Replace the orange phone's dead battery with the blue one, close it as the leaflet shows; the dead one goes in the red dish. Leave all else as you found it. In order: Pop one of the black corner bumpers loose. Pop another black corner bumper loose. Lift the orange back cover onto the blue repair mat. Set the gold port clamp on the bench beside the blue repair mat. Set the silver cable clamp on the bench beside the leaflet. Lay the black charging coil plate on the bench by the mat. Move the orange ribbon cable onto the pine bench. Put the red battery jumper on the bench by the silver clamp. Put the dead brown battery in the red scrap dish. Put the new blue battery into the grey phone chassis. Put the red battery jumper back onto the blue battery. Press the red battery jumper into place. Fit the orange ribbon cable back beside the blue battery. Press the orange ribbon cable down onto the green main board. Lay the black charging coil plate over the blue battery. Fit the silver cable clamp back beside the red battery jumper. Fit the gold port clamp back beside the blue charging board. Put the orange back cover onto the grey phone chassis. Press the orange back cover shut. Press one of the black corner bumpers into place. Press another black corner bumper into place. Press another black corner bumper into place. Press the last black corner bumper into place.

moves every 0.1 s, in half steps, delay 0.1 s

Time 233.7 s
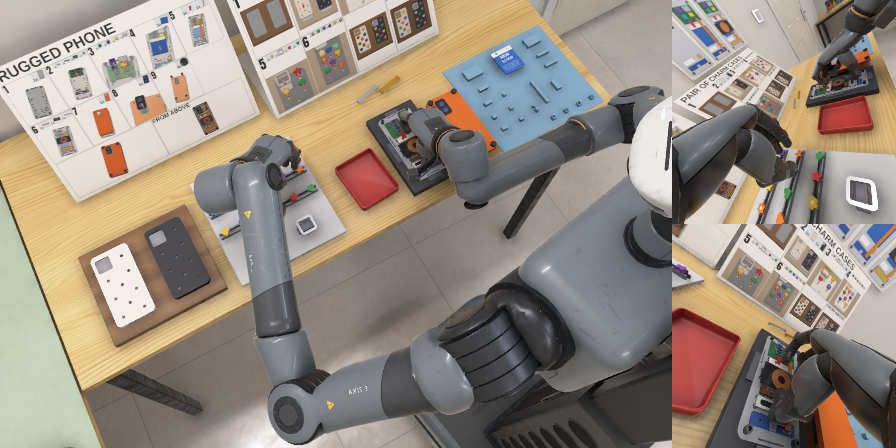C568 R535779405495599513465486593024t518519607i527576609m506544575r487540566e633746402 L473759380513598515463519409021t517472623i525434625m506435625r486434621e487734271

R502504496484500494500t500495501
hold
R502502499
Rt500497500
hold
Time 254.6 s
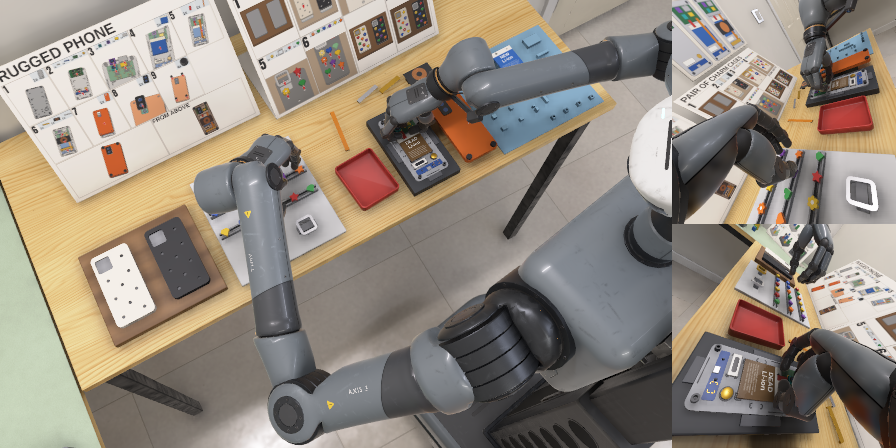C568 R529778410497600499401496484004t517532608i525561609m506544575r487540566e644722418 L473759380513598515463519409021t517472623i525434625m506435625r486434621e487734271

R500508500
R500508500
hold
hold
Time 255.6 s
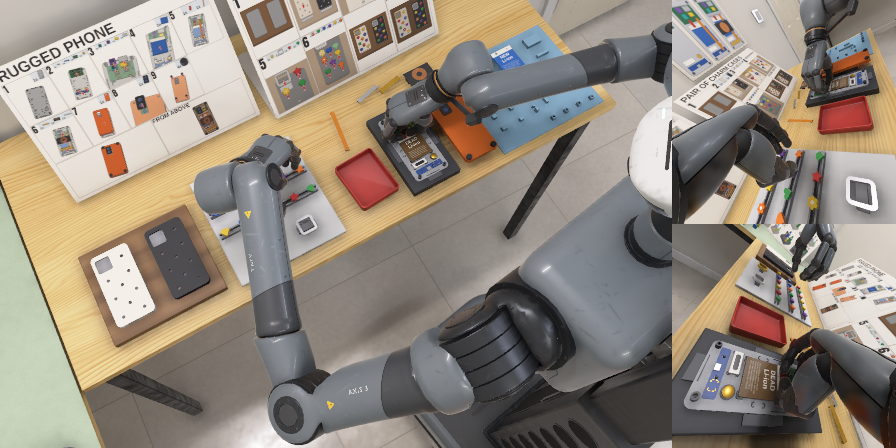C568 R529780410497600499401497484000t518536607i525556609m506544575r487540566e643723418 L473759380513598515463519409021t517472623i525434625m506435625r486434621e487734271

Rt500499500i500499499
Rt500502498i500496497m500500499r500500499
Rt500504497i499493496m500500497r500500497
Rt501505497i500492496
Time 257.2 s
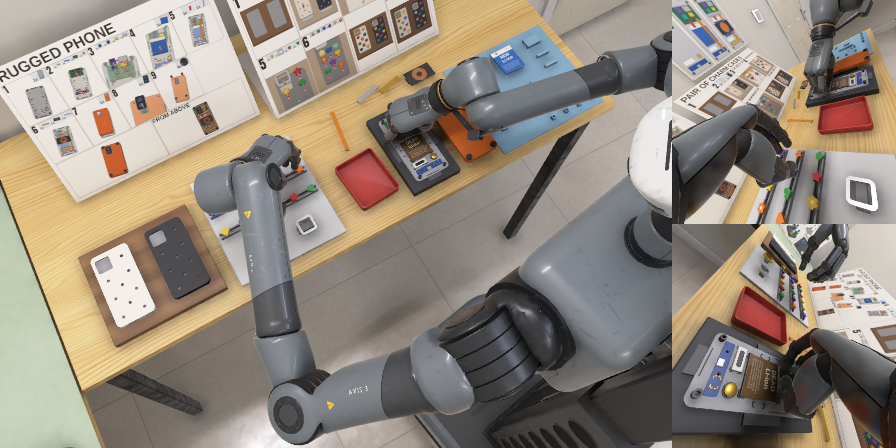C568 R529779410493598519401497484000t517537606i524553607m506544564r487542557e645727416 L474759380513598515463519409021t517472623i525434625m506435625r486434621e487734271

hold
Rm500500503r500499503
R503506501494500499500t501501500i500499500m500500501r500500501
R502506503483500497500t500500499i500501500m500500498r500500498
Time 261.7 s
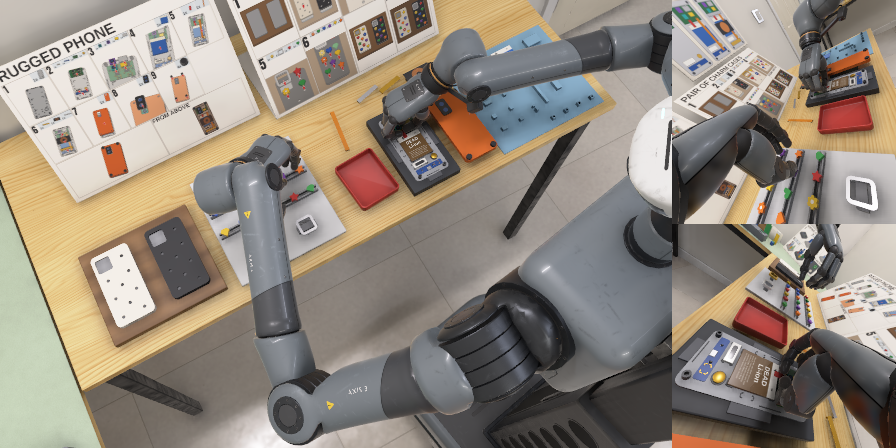C568 R528780412495600498405495470000t517537607i525556609m506544570r487540563e641719420 L473759380513598515463519409021t517472623i525434625m506435625r486434621e487734271

Rm500500497r500500497
Rm500500497r500501498
hold
hold
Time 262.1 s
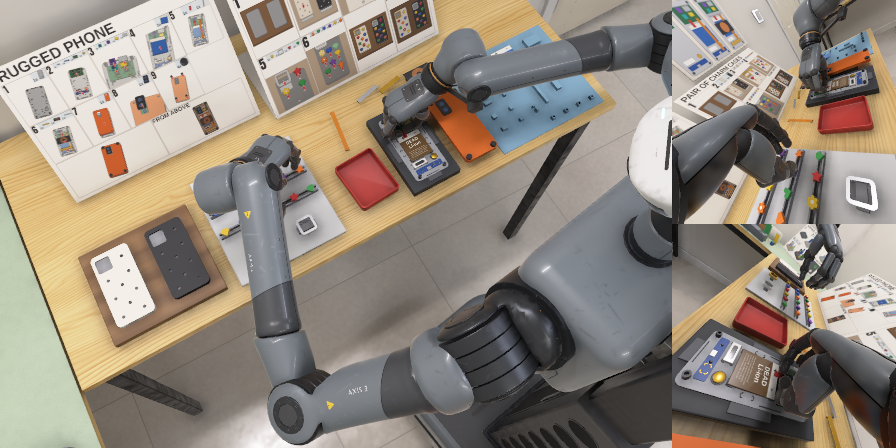C568 R528780412495600498405495470000t517537607i525556609m506544566r487541559e641719420 L473759380513598515463519409021t517472623i525434625m506435625r486434621e487734271

Rm500501499r500501499
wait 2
R503498501
R503494501
R501492502
R501490502
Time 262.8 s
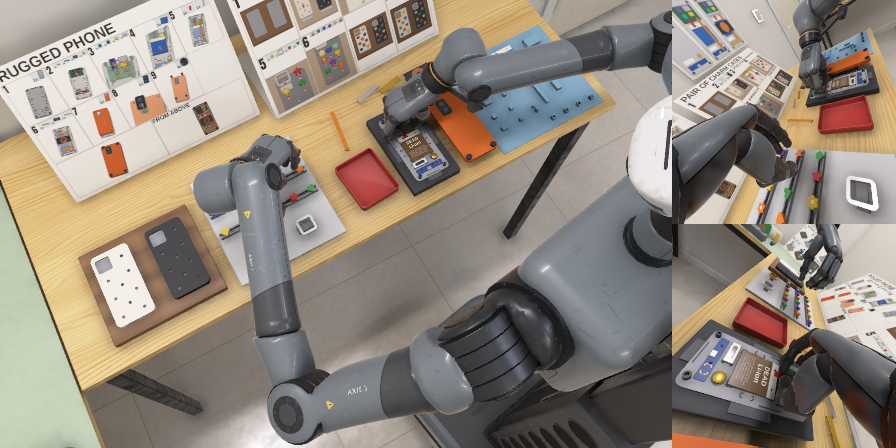C568 R528779412496600498405495470000t518537607i525556610m506545565r487542558e641719421 L473759380513598515463519409021t517472623i525434625m506435625r486434621e487734271

hold
hold
Rt500503498
hold
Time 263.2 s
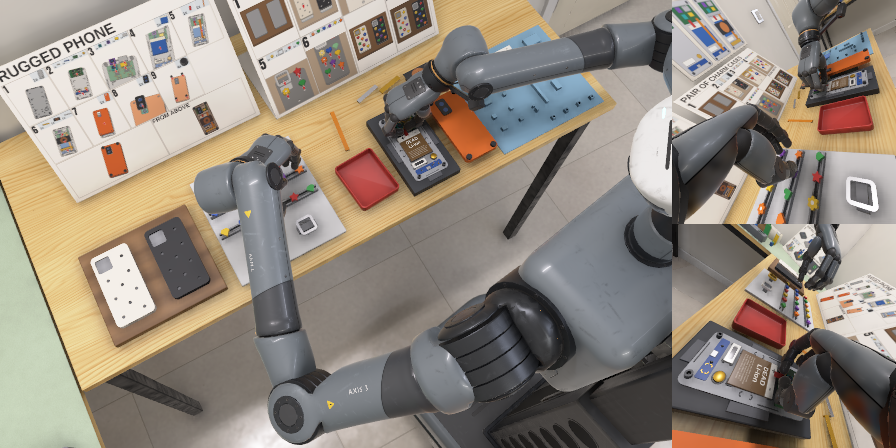C568 R528778413495600498405495470000t518537608i525555609m506545565r487542558e641718421 L474759381513598515463519409021t517472623i525434625m506435625r486434621e487734271

R497498499
R492488505500496500500
R478480514501490497500
R456484531501480497500
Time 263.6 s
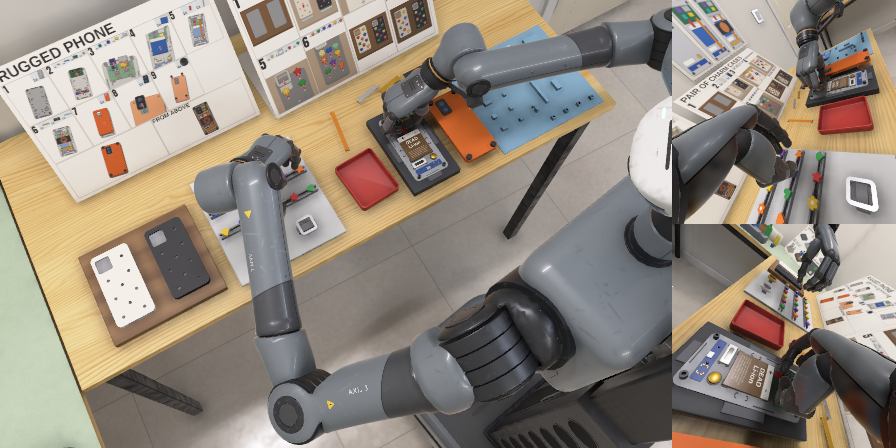C568 R526776414496600498406496466000t517536607i525555609m506545565r487542558e638717422 L474759380513598515463519409021t517472623i525434625m506435625r486434621e487734271

R434494546500472500500
R425500549500468500500i500498499
R428502547500468500500t500502500
R448508534501476502500
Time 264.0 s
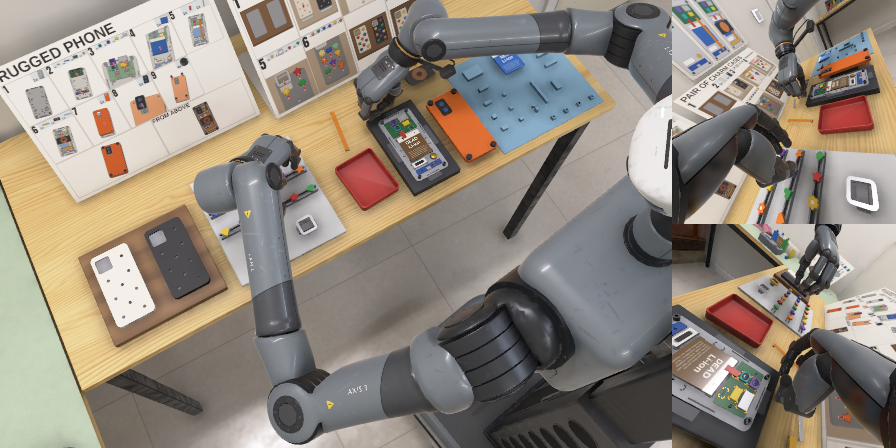C568 R513776423497600497414496448000t517539606i524552607m506545565r487542558e623717422 L473759381513598515463519409021t517472623i525434625m506435625r486434621e487734271

R472520519501486502500i500498500
R489532509t501502499
R498534504i500498499
R501530502t500501500i500499500m500500501r500500501 L501500502
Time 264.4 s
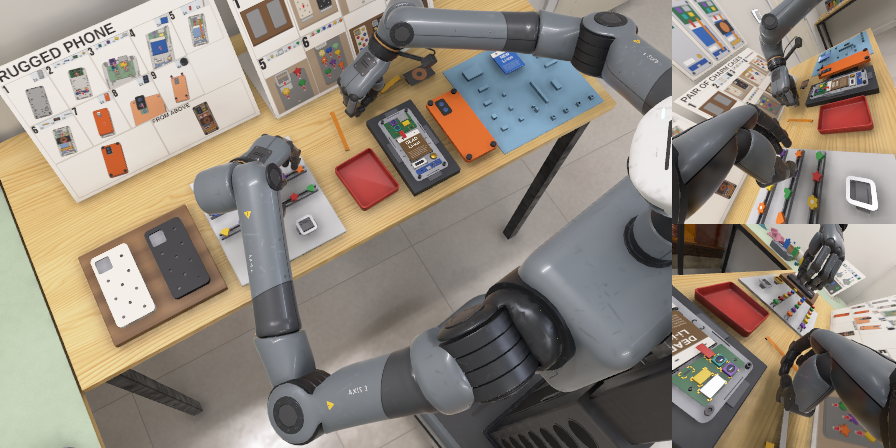C568 R507782427497600497420496441000t518540606i524551608m506545565r487542558e609719418 L473759380513598515463519409021t517472623i525434625m506435625r486434621e487734271

R500522500m500499502 L500500500
R500512500500498500500m500499503r500499502
hold
hold
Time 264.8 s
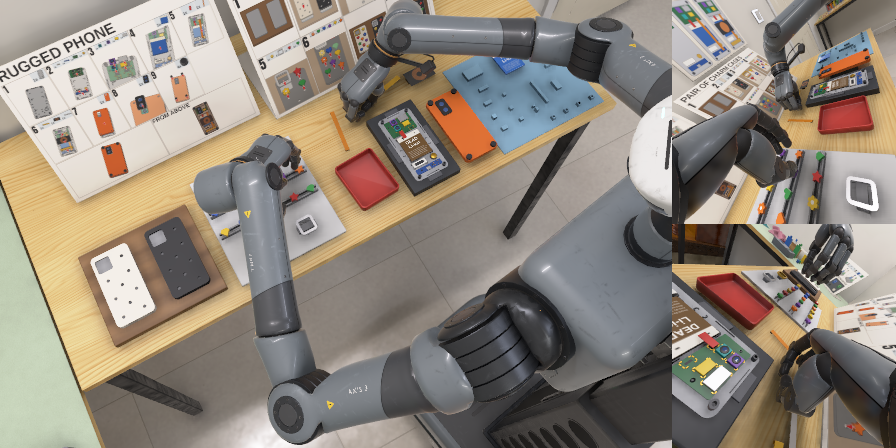C568 R507785427497600497420496440000t517539607i524551609m506544568r487541560e608720417 L473759380513598515463519409021t517472623i525434625m506435625r486434621e487734271

R500486500498500504500r500500501
R501474502496500505500t500499500i500501500m500500502r500500502
R503468501494500506500t500494501i501507500m500500504r500499504
R503468498496500508500t500490501i501512500m500500506r500499505
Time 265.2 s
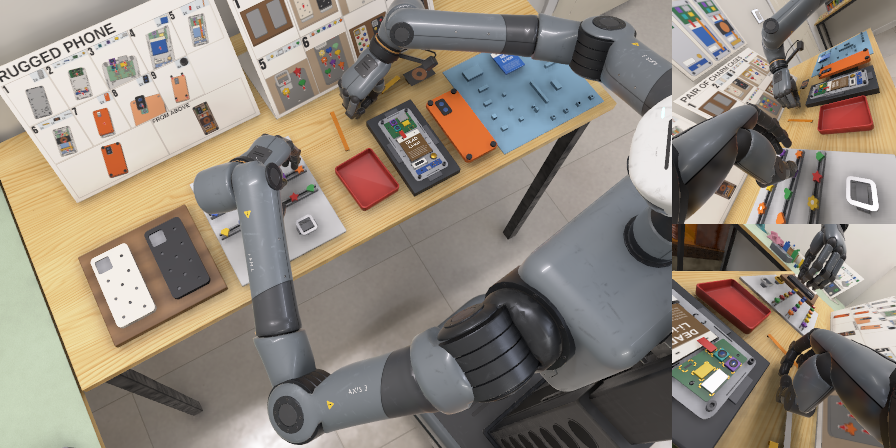C568 R507781427494600495420492440000t517539607i524552609m506544569r487541562e610719418 L473759380513598515463519409021t517472623i525434625m506435625r486434621e487734271

R510472493497502507500t500490501i501511501m500500505r500500504
R521476491496504505500t500494500
R546486482497510502500r500500501
R568496469498514501500i500501500
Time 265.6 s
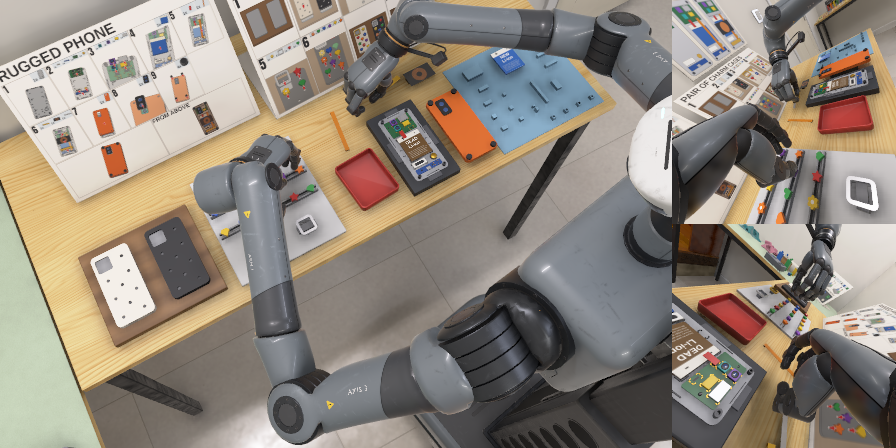C568 R512775425490599493418487444009t517529608i526564609m506544575r487541566e620719420 L473759380513598515463519409021t517472623i525434625m506435625r486434621e487734271

R577502464498516501500
R571502466500516500500e590490503
R547508476500510500500
R523514487499504498500
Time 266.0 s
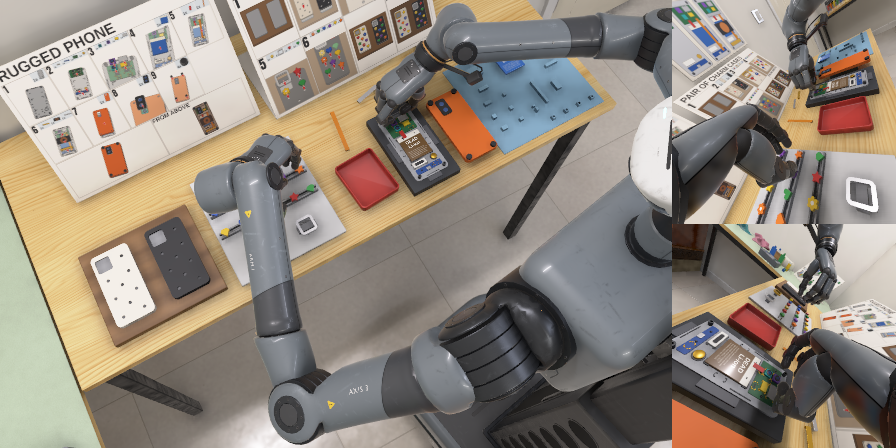C568 R527776418488599494413487453009t517528608i526565609m506544575r487540567e639718421 L474759380513598515463519409021t517472623i525434625m506435625r486434621e487734271

R507510496497502499500
R502504499
R500500500500500500500
hold
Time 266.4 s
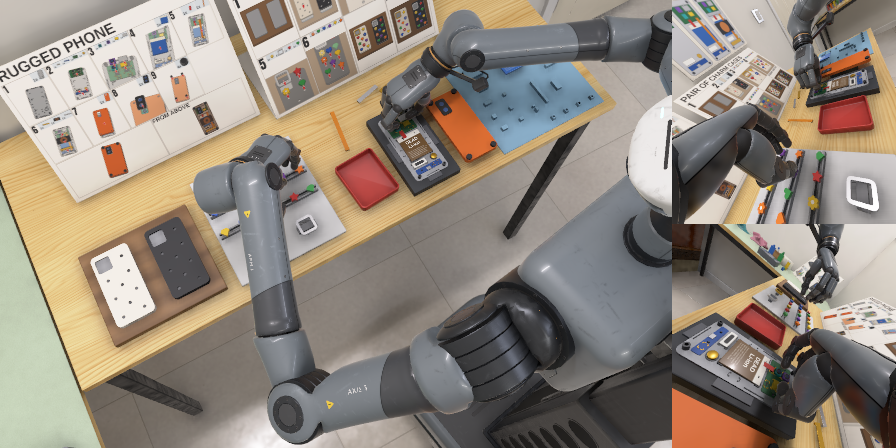C568 R528777417488599493412486454009t517528608i526565609m506544575r487540567e640719421 L473759380513598515463519409021t517472623i525434625m506435625r486434621e487734271

hold
R500504500
R500506500
R500508500502500499500
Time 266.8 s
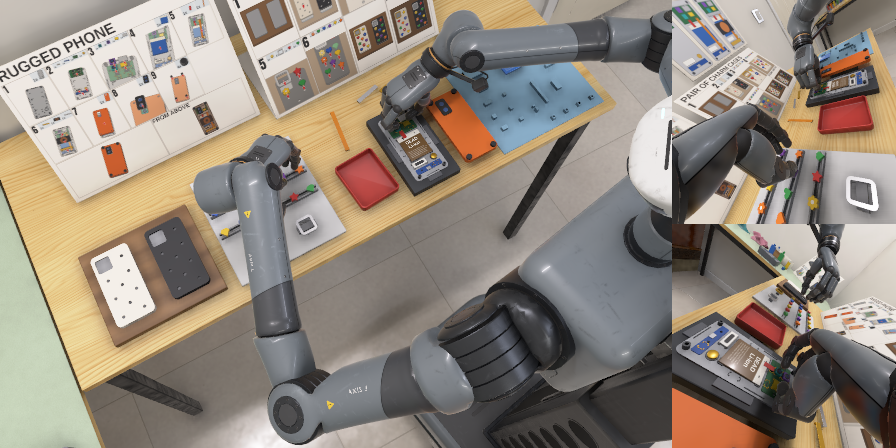C568 R527778417488599493412487454009t517528608i526565609m506544575r487540567e640719421 L473759380513598515463519409021t517472623i525434625m506435625r486434621e487734271

R500508500
R500508500
R500508500
R500510500499498498500
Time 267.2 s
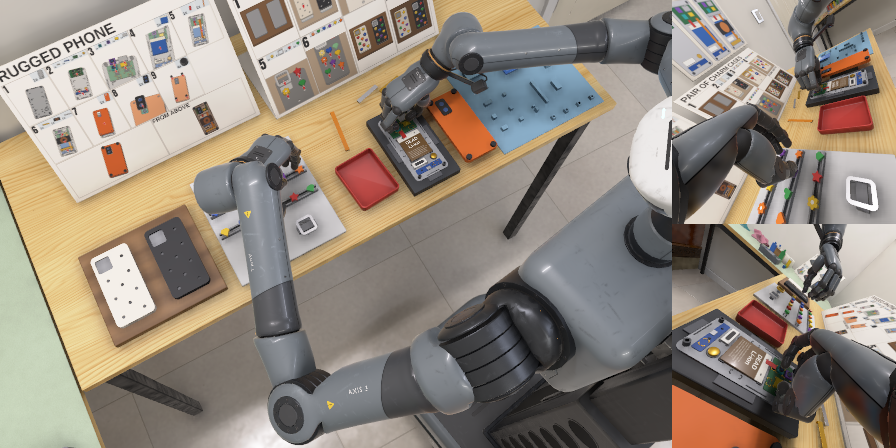C568 R527779417489599494412487454009t517529607i526565609m506544575r487540567e640720420 L474759380513598515463519409021t517472623i525434625m506435625r486434621e487734271

R499512498
R499516498t500499501
R500518500
R500522500
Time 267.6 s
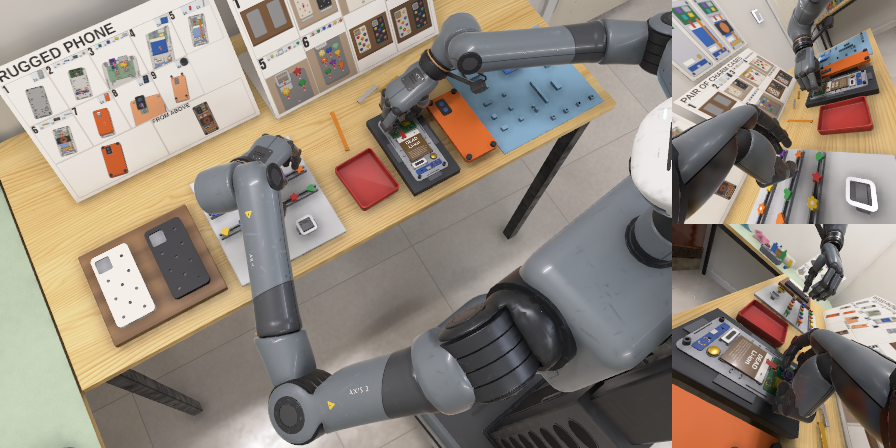C568 R527779417489599494413487453009t517529606i526564608m506544575r487540567e639720420 L474759380513598515463519409021t517472623i525434625m506435625r486434621e487734271

R502524499t500499502
hold
Rt500498503
hold
Rt499498504
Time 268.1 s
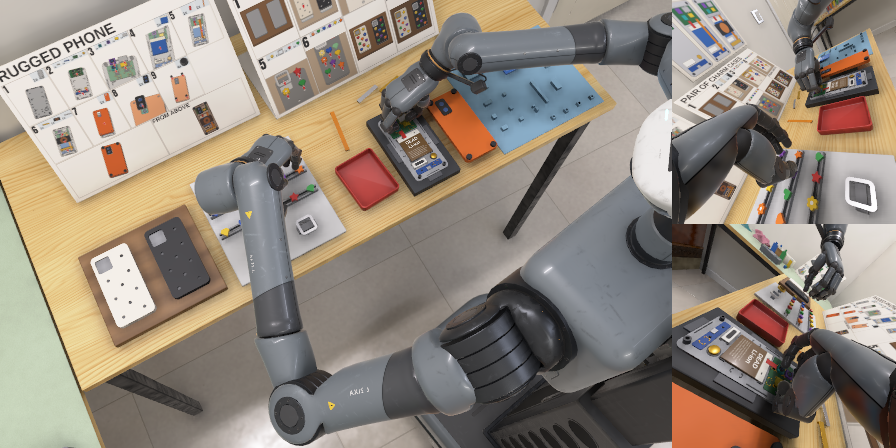C568 R527779417489599494413488453009t518529606i526564608m506544575r487540567e639720420 L474759380513598515463519409021t517472623i525434625m506435625r486434621e487734271

hold
hold
R500518500
R500514500t499498504i500501501
R500512500t499497504
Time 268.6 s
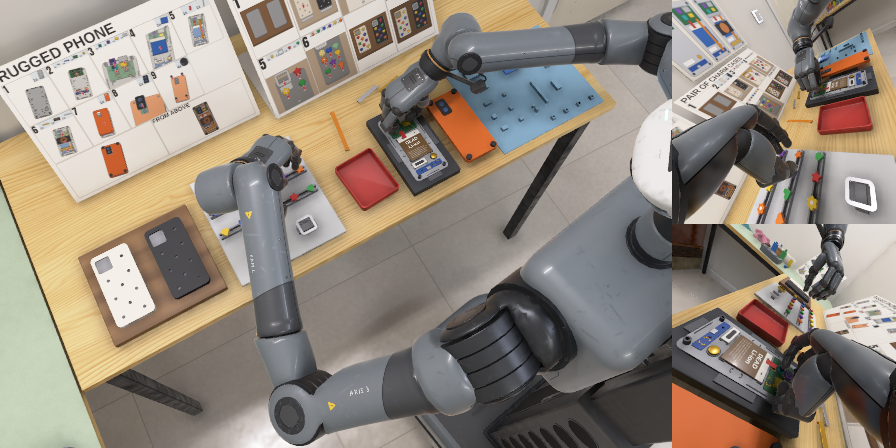C568 R527779417489599494413488453009t517529607i526564609m506544575r487540567e639720420 L474759380513598515463519409021t517472623i525434625m506435625r486434621e487734271

R500508500t499497504
R500504500
R500502500i500499499
R502498499
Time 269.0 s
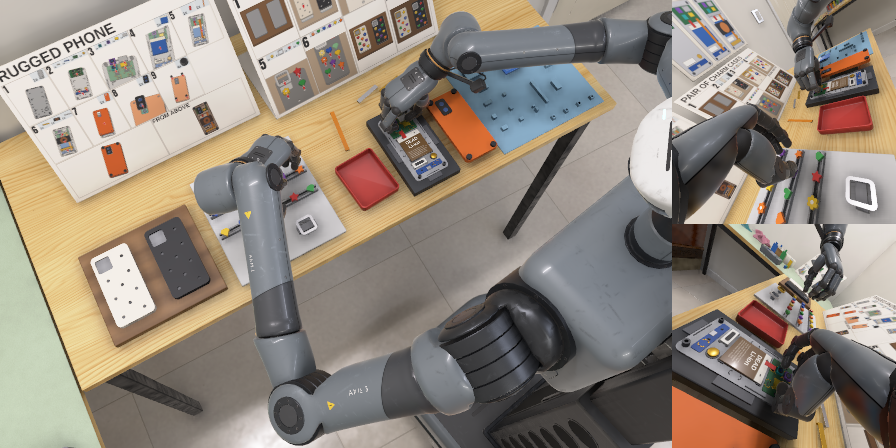C568 R527779417490599494413488453010t517528609i526565609m506544575r487540567e639720421 L473759380513598515463519409021t517472623i525434625m506435625r486434621e487734271

R503494501
R501492502
R500490500t500500499
R500492500t501502497
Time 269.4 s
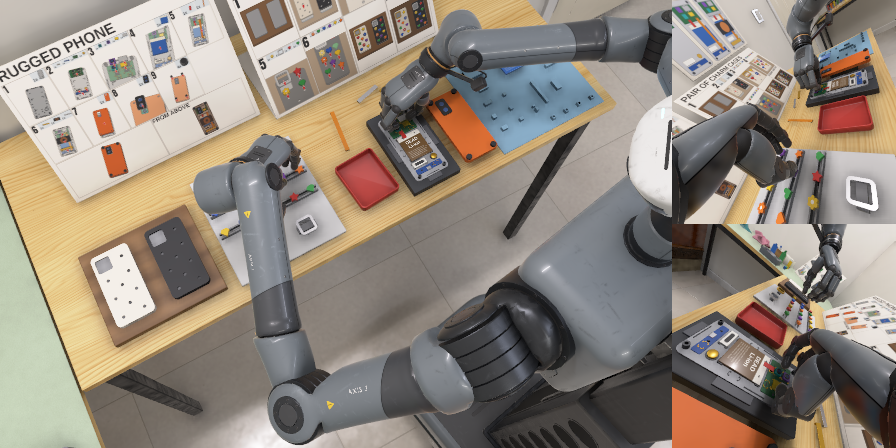C568 R527777417490599494413488453012t517526611i526564608m506544575r487540567e639719421 L473759380513598515463519409021t517472623i525434625m506435625r486434621e487734271

R500496500
hold
hold
R499492496504506492500t500502500i500498501
R502486492509512485500t500500499i500499500
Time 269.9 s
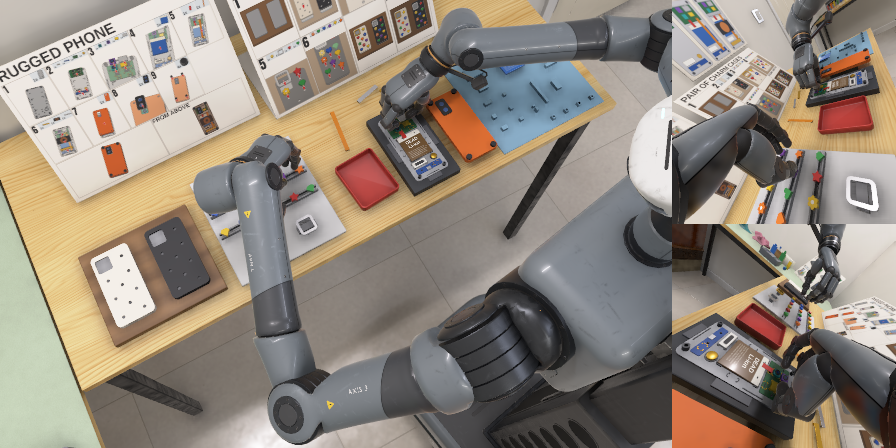C568 R527776417490599494412489453009t518528608i526564608m506544575r487540567e639718421 L473759380513598515463519409021t517472623i525434625m506435625r486434621e487734271

R503490483507522488500t500503499i500497499m500500498r500500499
R505498478504530495500t500503500i500498500m500501500r500500501
R508502476501532497500t500501499i500498499m500500499r500500499
R507502478500530500500t500500501i500499501m500500501r500500501
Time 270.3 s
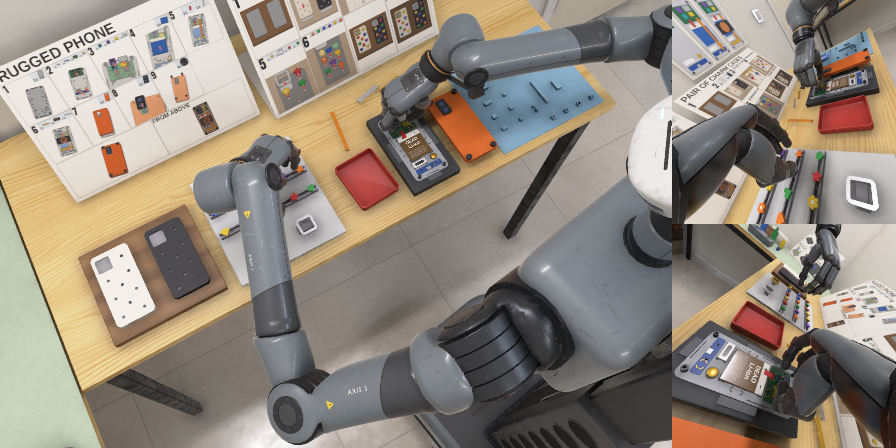C568 R528775414497600499405497470005t518531607i525561609m506544574r487540567e641718421 L473759380513598515463519409021t517472623i525434625m506435625r486434621e487734271

R505512482498524501500t500499500i500499500
R502520489498514501500t500503499i500496499m500500499r500500499
R499514496500506500500t500501500i500501500m500500501r500500499
Ri500501501r500500501e500498500
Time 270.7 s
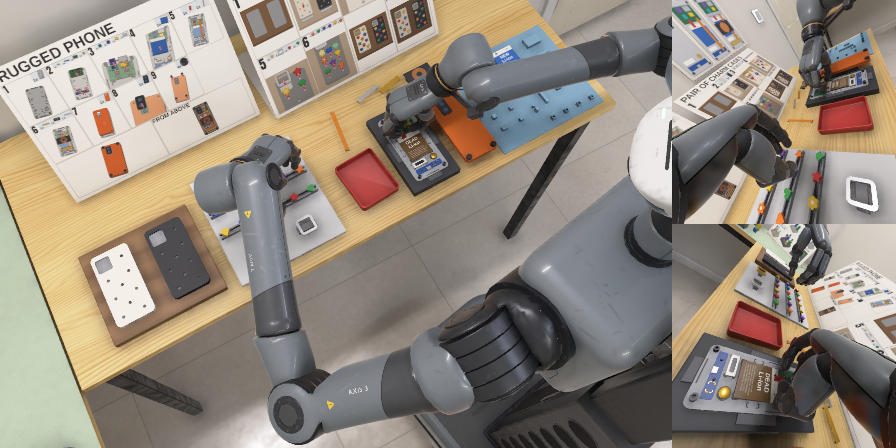C568 R529777410497600499401497484003t518532607i525559608m506544574r487540566e643721419 L473759380513598515463519409021t517472623i525434625m506435625r486434621e487734271

R500500500i500502501m500500501r500500501
hold
hold
R502506499
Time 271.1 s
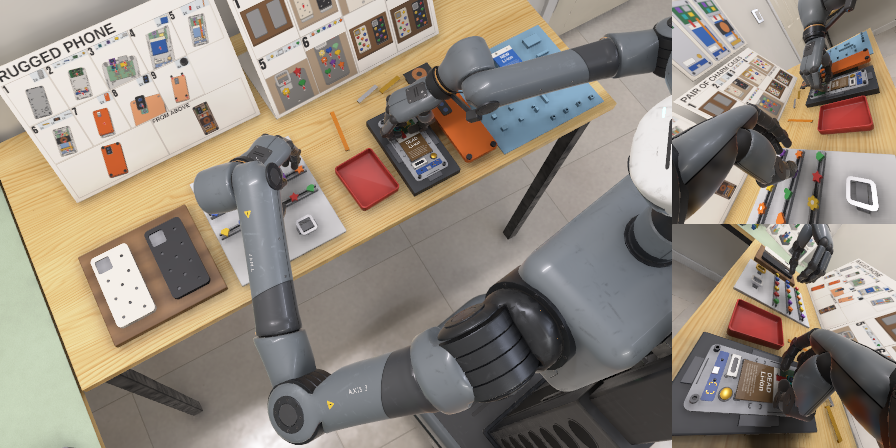C568 R529777410497600499401497485004t517532608i525561609m506544575r487540567e643721419 L473759380513598515463519409021t517472623i525434625m506435625r486434621e487734271

R502510499501498502500
R500512500
R500510500
hold
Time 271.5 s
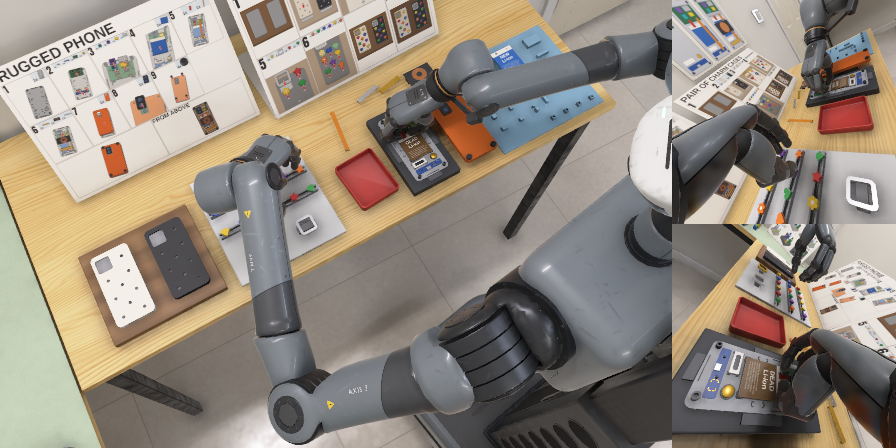C568 R529779410496600500401496484004t517532607i525561609m506544575r487540567e644722419 L474759380513598515463519409021t517472623i525434625m506435625r486434621e487734271

R502504499
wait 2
Rt500505501i500495500
R500504500
Ri500495500
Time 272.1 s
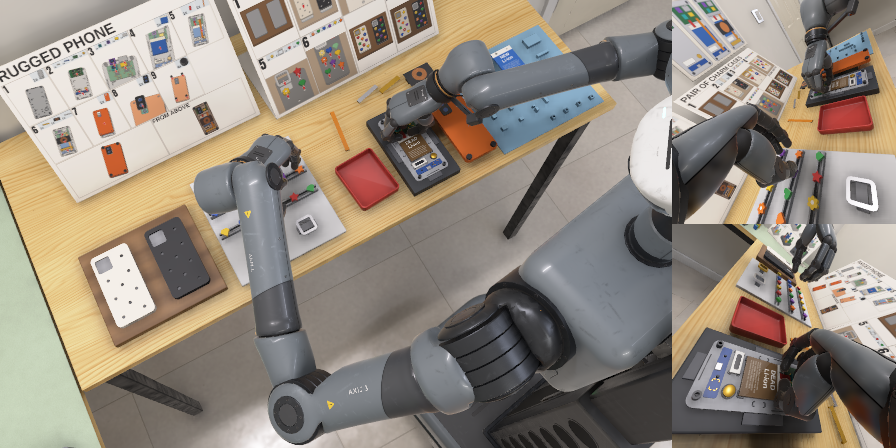C568 R529780410496600500401496484000t517535607i525557609m506544575r487540567e644722419 L474759380513598515463519409021t517472623i525434625m506435625r486434621e487734271

Rt500503501i500495500
Rt500502500i500500499
Rt500500499i500498498m500500499
Rt501503498i500495497m500500497r500500497
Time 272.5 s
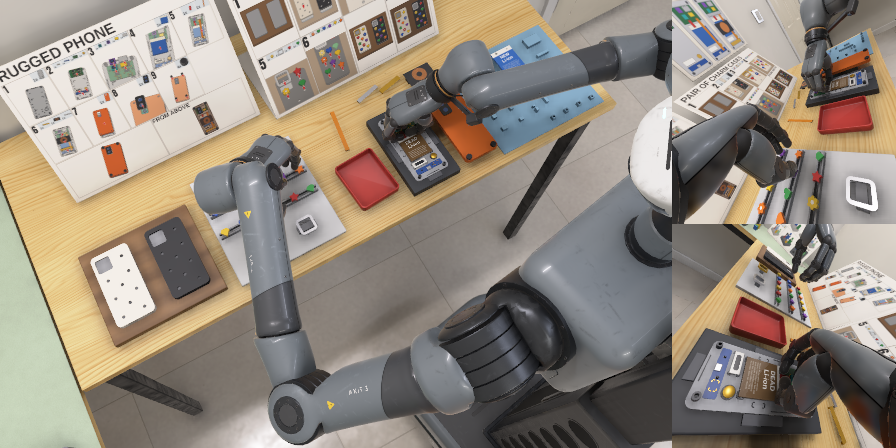C568 R529780410496600500401496484000t517537607i525557609m506544575r487540567e644722419 L474759380513598515463519409021t517472623i525434625m506435625r486434621e487734271

R500504500t501505497i499492496
Rm500500497r500500497
Rt501507497i499492496m500500497r500500497
Rm500500497r500500497
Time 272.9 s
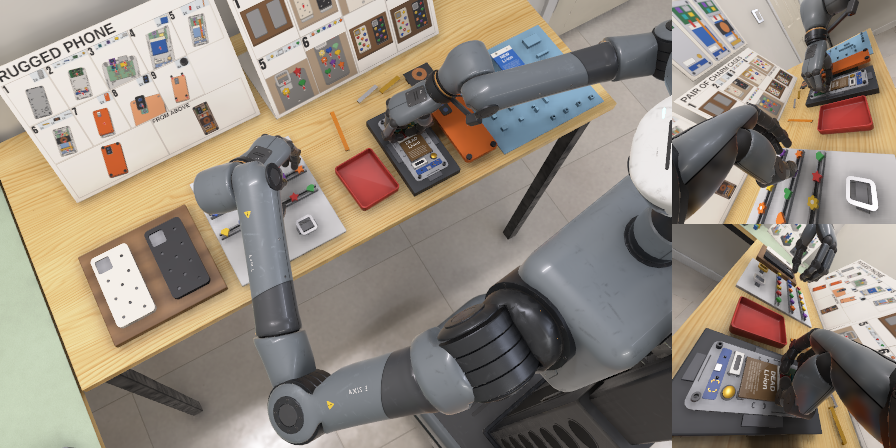C568 R529780410496600500401496484000t517536607i525556609m506544571r487540563e643722419 L473759380513598515463519409021t517472623i525434625m506435625r486434621e487734271

Rm500500497r500500497
hold
Rm500500497r500500497
R503504501506500501500
R502504499516500502500m500500497r500501498
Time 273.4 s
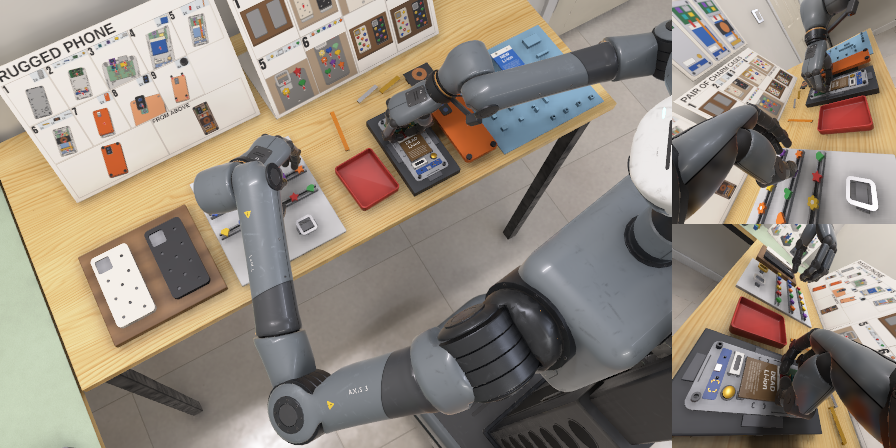C568 R529780410496600500401496484000t517536607i525556609m506544567r487540559e644722419 L473759380513598515463519409021t517472623i525434625m506435625r486434621e487734271

R502506499525500502500
R502506499528500503500m500501498r500501499
R502504499521500503500t501502499i500498499r500501499
R502506499t501501500i500498500m500500501r500501501
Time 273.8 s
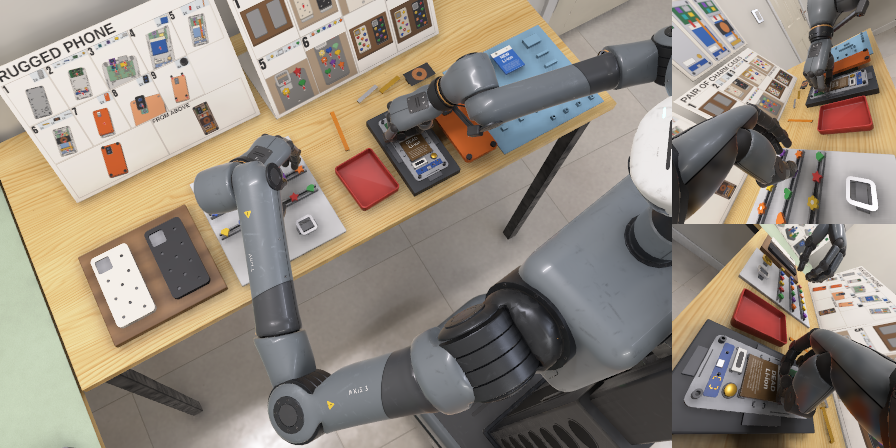C568 R529779410494598517402497483000t517539606i524552607m506545564r487541557e645725417 L474759380513598515463519409021t517472623i525434625m506435625r486434621e487734271

R502506499503500501500m500499503r500500502
hold
Rt501502500m500500502r500499502
R501506502493500497500t501501500i500499500m500500502r500499502
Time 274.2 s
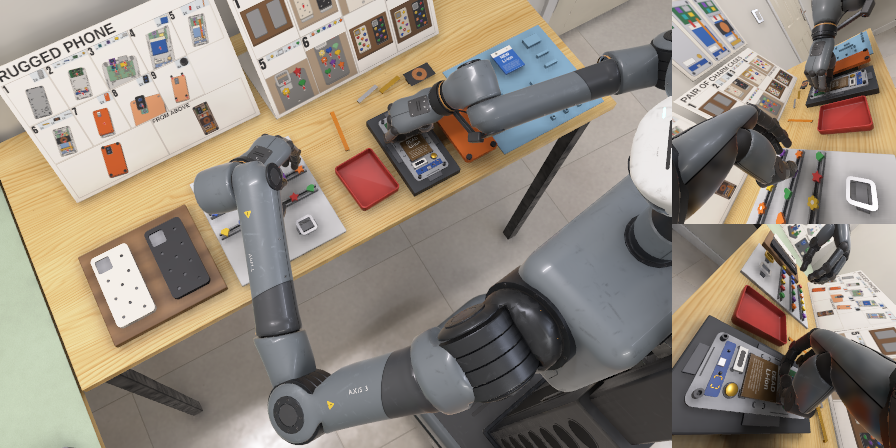C568 R529779410493598520402496483000t517539606i524552607m506544567r487542559e645725416 L473759380513598515463519409021t517472623i525434625m506435625r486434621e487734271

R502506503483500497500t500497501i500504501m500500504r500499504
R502506503475500495500t500494501i501508501m500500506r500499505
R502504503472500494500t500492502i501509502m500500506r500500505
R499502503479500497500t500492502i501509502
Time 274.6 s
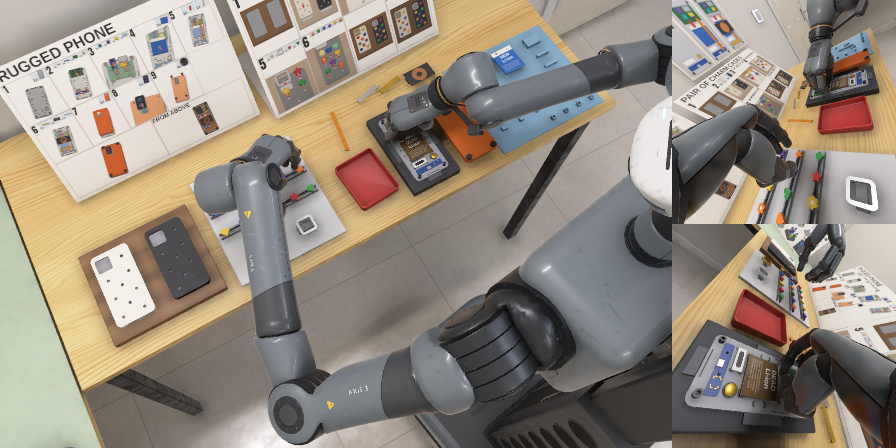C568 R529780410495600506401496483000t517536606i525556608m506544572r487540564e644722418 L474759380513598515463519409021t517472623i525434625m506435625r486434621e487734271

Rt500493502i500506501r500500502
R501502502497500499500i500504501
Rt500495502i500503501
R501500502i500500501
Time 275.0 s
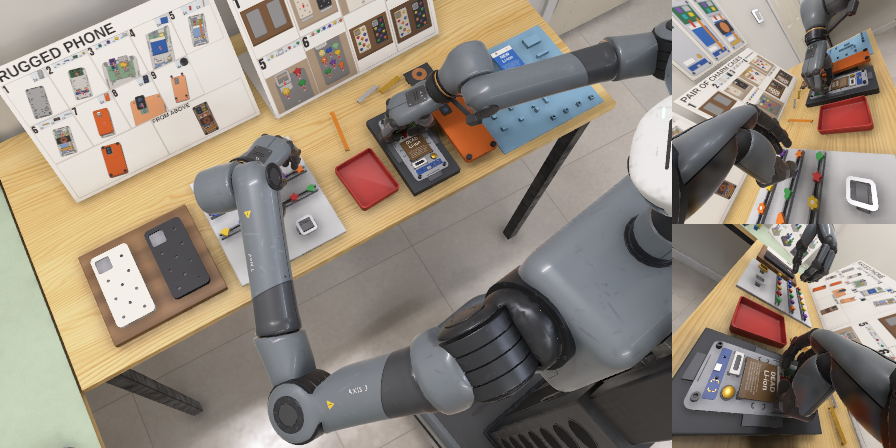C568 R529780410496600500401496483006t517531607i525563609m506544575r487540567e643722419 L473759380513598515463519409021t517472623i525434625m506435625r486434621e487734271

R501498502t500501500i500498499
R499494503500494500500t500504499i500495498m500500497r500500497
R497490507498484501500t500505499
R495490511499478503500m500500497r500500497
